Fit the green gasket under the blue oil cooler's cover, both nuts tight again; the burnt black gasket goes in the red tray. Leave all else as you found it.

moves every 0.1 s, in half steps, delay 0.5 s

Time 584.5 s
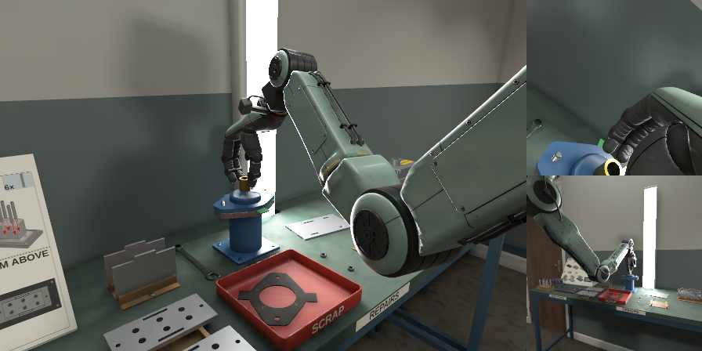C517 R489553430499600502437497578034t520530648i531583650m508583649r487548580e541544341

hold
hold
hold
Rt500499501i500502501m500499500
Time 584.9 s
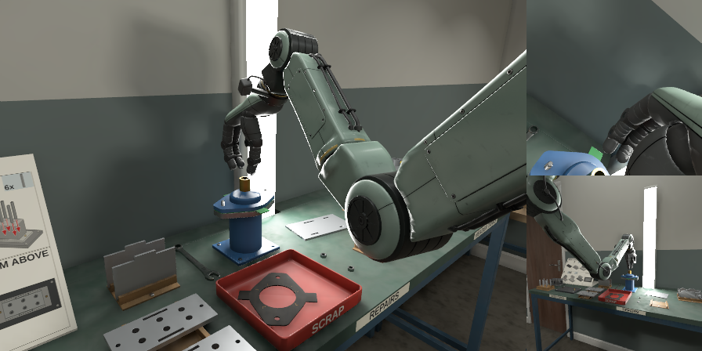C517 R489548430499600502437497578034t520530648i531583650m508583649r487548580e540541343

Rt500490502i498512502m499490495
Rt500476502i495525502m498478475
Rt500468500i493531500m499472453
Rt500469498i492525498m501482452
Rt500479497i493517496m501493469
hold
Rm500500495
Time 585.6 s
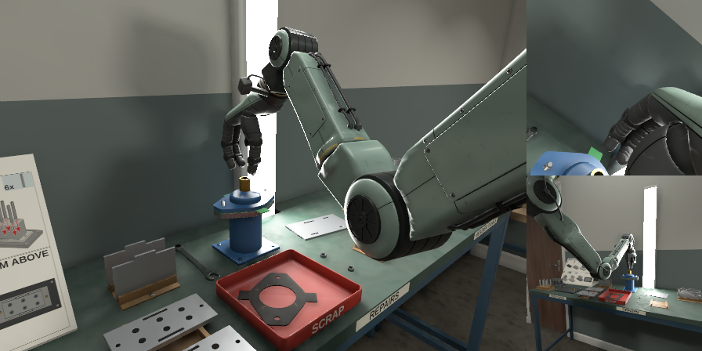C517 R489548430499600502437498578045t519519650i529596652m507571641r487548580e540541344

hold
R510500495t500503501i500496501
R524502489500504500500t500507501i500492501
R545508483500510500500t500510501i500490501
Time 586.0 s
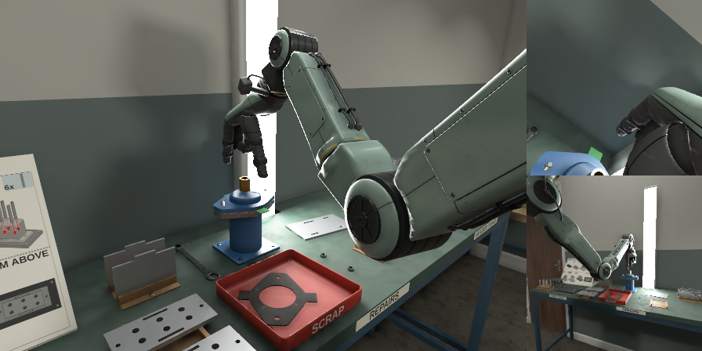C517 R489548430499600502437497578081t519487648i520624649m507552592r487548580e540541344

R565520474500514500500t500511500i500490500
R577532469500516500500t500510500i500490500
R579544468500516500500t500510500i500490500
R575554469500516500500t500510499i500490496
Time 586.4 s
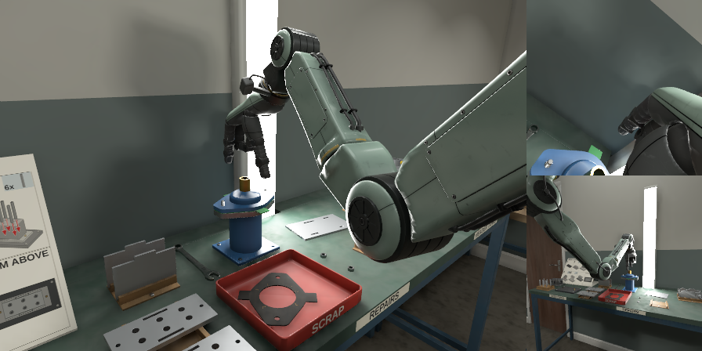C517 R492549428499600502439497579074t519492649i520618650m508553590r487548580e541543342

R572562470500516500500t500510495i500489490
R570564472500516500500t501511487i501490485
R567564473500516500500t502511483i502491485
R569564473500518500500i502492491
